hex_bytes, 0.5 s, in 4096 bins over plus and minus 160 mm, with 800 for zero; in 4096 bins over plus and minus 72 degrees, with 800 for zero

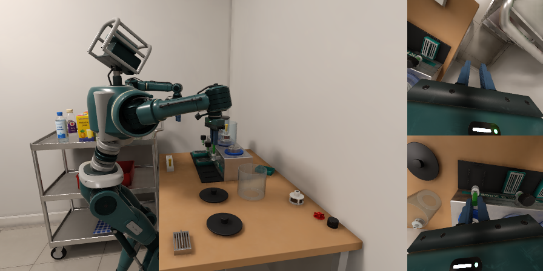R 53 323 1116, 0 100 -1, -51 0 86, 12. L -171 292 1551, 0 100 -1, -50 0 87, 22. Base. Camera 504, 0 25 97, 100 0 0

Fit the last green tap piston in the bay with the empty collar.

7FF8028D0800800800EC4800800800800800800CD1800800800
